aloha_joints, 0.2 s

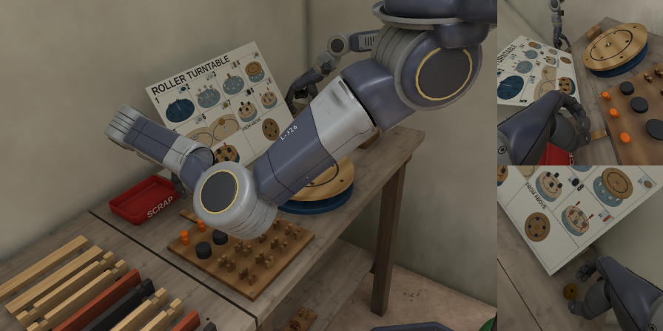R joints 49 63 -86 61 74 -44 -16, 626 -276 842, 0 0 -100, 91 41 0, 44, tips 15 17 125, 24 76 125, 6 76 125, -10 41 66, -21 39 60. L joints 48 58 -65 58 86 -82 -77, 548 267 882, 0 0 -100, -22 98 0, 29, tips 15 -23 124, 23 -67 126, 7 -67 125, -10 -41 60, -22 -40 54. Torso joints 614. Base. Camera -106 714 1413, 61 -59 -53, -74 -67 -9
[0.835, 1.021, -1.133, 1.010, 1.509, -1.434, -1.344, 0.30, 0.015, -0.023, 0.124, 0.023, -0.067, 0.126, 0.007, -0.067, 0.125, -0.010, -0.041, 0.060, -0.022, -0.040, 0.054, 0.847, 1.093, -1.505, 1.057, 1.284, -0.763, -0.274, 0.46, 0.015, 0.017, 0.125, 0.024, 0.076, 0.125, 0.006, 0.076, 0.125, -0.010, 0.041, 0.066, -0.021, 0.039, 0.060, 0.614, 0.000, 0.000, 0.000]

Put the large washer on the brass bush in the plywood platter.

[0.888, 0.961, -1.159, 1.220, 1.443, -1.406, -1.153, 0.15, 0.016, -0.028, 0.124, 0.023, -0.065, 0.125, 0.007, -0.064, 0.124, -0.010, -0.041, 0.060, -0.021, -0.040, 0.055, 0.848, 1.092, -1.505, 1.057, 1.284, -0.762, -0.274, 0.46, 0.015, 0.017, 0.125, 0.024, 0.076, 0.125, 0.006, 0.076, 0.125, -0.010, 0.041, 0.065, -0.021, 0.039, 0.060, 0.614, 0.000, 0.000, 0.000]
